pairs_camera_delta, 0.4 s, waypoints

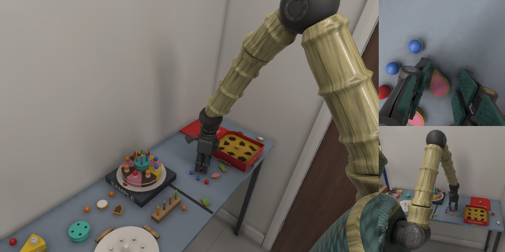R 56 162 1046, -10 84 53, 30 -49 82, 39. Base. Camera 714, 10 -84 -53

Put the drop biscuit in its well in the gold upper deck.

rotation rx=+0.1 ry=-0.4 rz=-0.3 grip=-39 | base forward=+0 left=+0 turn_left=+0.0
